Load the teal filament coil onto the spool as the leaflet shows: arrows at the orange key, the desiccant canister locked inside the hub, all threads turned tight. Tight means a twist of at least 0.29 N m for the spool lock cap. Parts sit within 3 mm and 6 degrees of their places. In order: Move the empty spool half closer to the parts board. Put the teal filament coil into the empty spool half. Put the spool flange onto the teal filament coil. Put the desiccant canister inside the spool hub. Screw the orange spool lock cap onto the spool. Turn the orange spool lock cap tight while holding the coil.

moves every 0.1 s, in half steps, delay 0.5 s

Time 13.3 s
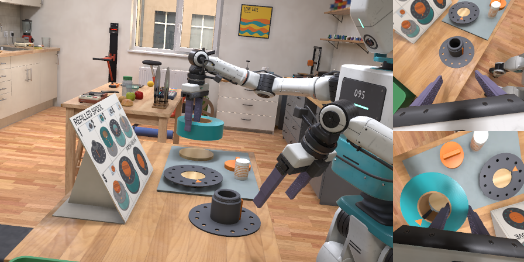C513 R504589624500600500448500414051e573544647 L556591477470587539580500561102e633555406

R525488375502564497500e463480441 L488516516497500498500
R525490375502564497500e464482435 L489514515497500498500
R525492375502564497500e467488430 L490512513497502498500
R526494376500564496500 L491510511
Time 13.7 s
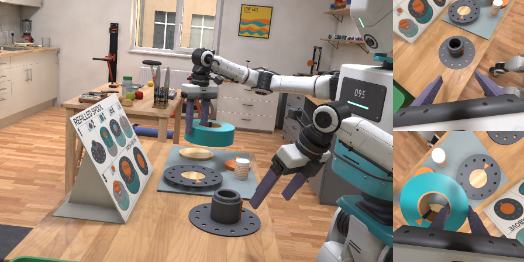C513 R508587602499600500417499444051e568540643 L554593479471588538580500560102e629557408

R525498375500564496500 L494510510498500499500
R525502375499564497500 L493506508
R525508378498564496500 L497504505498500499500
R525512382498562496500
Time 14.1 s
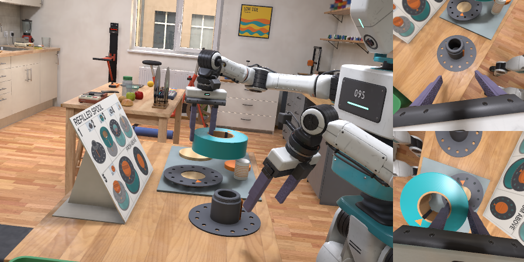C513 R513587575499600501400499492051e560537631 L552597483473590535580500560102e623559411

R522510399497552498500
R518506418495540497500 L500500500
R512502449495526497500
R506498474495512497500
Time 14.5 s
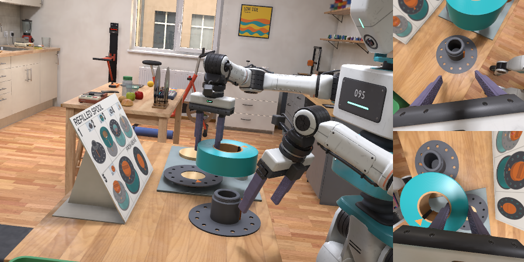C513 R518588547499600502409498542051e554536611 L550600485474590534580500560102e620560413

R503494490495504497500
hold
R501492498495500497500
R501492498493500496500
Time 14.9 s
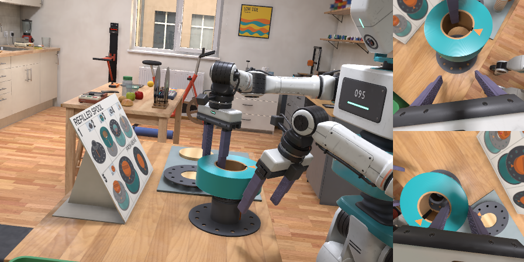C513 R522591525499600502434498575051e552537592 L549600486475591534580500560102e619560414

R501494498493500496500
R502494501
R502492501495500497500
hold
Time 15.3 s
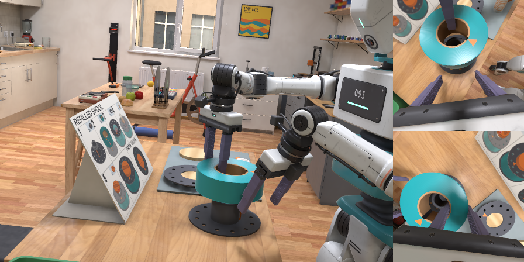C513 R523592522500600502439498579051e552537589 L549600486475591534580500560102e619561414

hold
R501496498495500497500 L499500502
R499500497494500499500 L497502505
R499506497 L495504509
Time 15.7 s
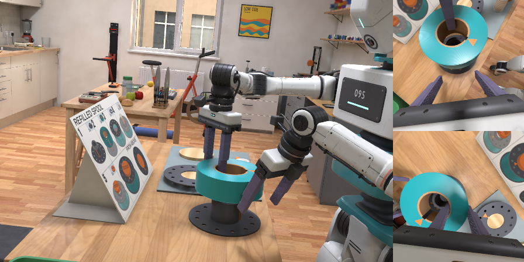C513 R522592522500600500439500579051e552538590 L549600486475591534580500560102e619561414

R499512497 L495504509
R501518498 L492506509
R501520498495500497500 L491508511
R503520499 L492508509
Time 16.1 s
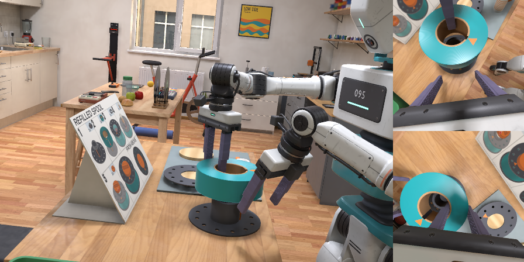C513 R522592522500600499439501579051e552538590 L549600486475591534580500560102e619561414

R503518499 L495506509
R503512499 L496504507
R501504498 L496504507
R501498498 L492502509
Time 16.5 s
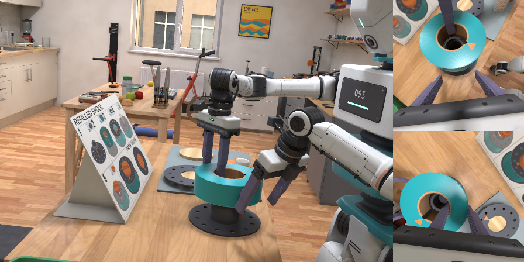C513 R522596522500600498439501579051e552540591 L548601488475591534580500560102e617561415

L491500511
R505492496 L492498514
R507492492 L493496512
R512492488 L492494514
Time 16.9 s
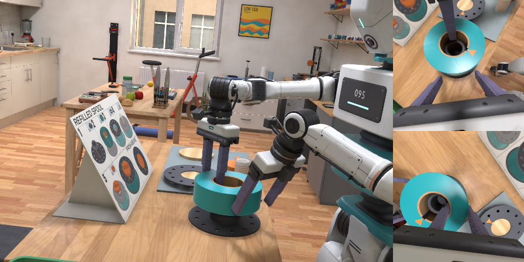C513 R522602522500600498439502579051e552543592 L546603490475591534580500560102e615562417

R515498483498500499510 L489492515
R519498479497500498504 L489490515
R523498476492502493511
R524498475 L488484516
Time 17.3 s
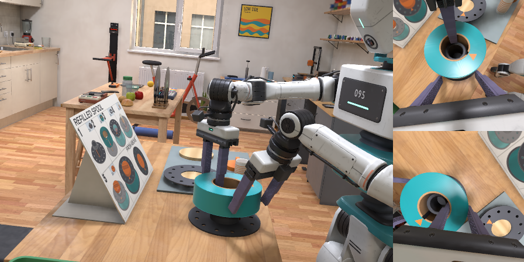C513 R522602522500600498439501579051e553543591 L545603492475591533580500560102e613563419

R519498479492500493505 L489486515506498506497
R520496477492498493500 L489486515
R521496480492500493505
R522496478490500494500
